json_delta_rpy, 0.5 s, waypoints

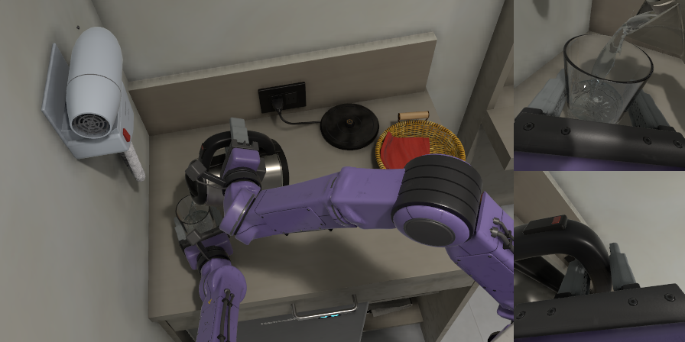R 681 -257 273, 71 -69 -12, -20 -36 91, 29. L 739 -138 47, 85 -49 -21, -50 -87 0, 76. Camera 204 147 1023, 42 -39 -82, -78 -61 -11

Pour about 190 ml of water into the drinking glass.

{"right": {"position": {"x": -1.7, "y": 1.9, "z": 4.1}, "rotation": {"roll": -0.3, "pitch": 0.3, "yaw": 0.5}, "grip": 0.21}, "left": {"position": {"x": -1.6, "y": 0.3, "z": 2.3}, "rotation": {"roll": 0.0, "pitch": -0.1, "yaw": 0.0}, "grip": 0.75}}
